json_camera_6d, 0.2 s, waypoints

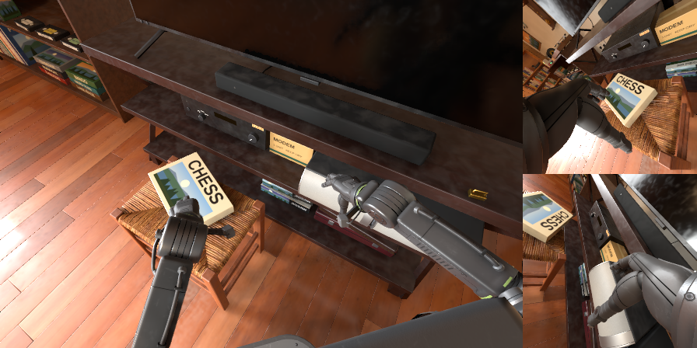R 187 68 699, -4 51 86, -32 -82 47, 81, tips 13 -10 103, 18 89 104, 3 90 105, -11 90 102, -24 88 86. L -155 117 653, -4 51 86, 31 82 -47, 81, tips 13 10 103, 18 -89 104, 3 -90 105, -11 -90 102, -24 -88 86. Camera 1126, 0 -61 -80
{"right": {"position": [0.187, 0.068, 0.699], "rotation": [-0.946, 0.258, -0.197, -0.321, -0.824, 0.467], "gripper": 0.081, "thumb": [0.013, -0.010, 0.103], "index": [0.018, 0.089, 0.104], "middle": [0.003, 0.090, 0.105], "ring": [-0.011, 0.090, 0.102], "little": [-0.024, 0.088, 0.086]}, "left": {"position": [-0.155, 0.117, 0.653], "rotation": [0.950, -0.247, 0.189, 0.309, 0.824, -0.475], "gripper": 0.081, "thumb": [0.013, 0.010, 0.103], "index": [0.018, -0.089, 0.104], "middle": [0.003, -0.090, 0.105], "ring": [-0.011, -0.090, 0.102], "little": [-0.024, -0.088, 0.086]}}

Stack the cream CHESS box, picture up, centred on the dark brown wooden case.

{"right": {"position": [0.085, 0.014, 0.722], "rotation": [-0.905, 0.338, -0.258, -0.418, -0.822, 0.387], "gripper": 0.081, "thumb": [0.013, -0.010, 0.103], "index": [0.018, 0.089, 0.104], "middle": [0.003, 0.090, 0.105], "ring": [-0.011, 0.090, 0.102], "little": [-0.024, 0.088, 0.086]}, "left": {"position": [-0.223, 0.077, 0.675], "rotation": [0.914, -0.322, 0.246, 0.398, 0.829, -0.394], "gripper": 0.081, "thumb": [0.013, 0.010, 0.103], "index": [0.018, -0.089, 0.104], "middle": [0.003, -0.090, 0.105], "ring": [-0.011, -0.090, 0.102], "little": [-0.024, -0.088, 0.086]}}
